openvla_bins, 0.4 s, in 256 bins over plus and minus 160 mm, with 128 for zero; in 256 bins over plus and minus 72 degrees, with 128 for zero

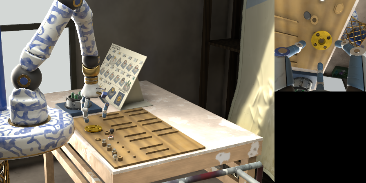R -198 105 1861, -1 96 29, -98 5 -20, 90, tips 0 -53 147, 46 26 146, -46 26 147. Base. Camera 708, 1 -96 -29

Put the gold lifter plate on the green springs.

132 145 123 128 128 128 162 128 128 128 128 128 128 128 128 128 128 128 128
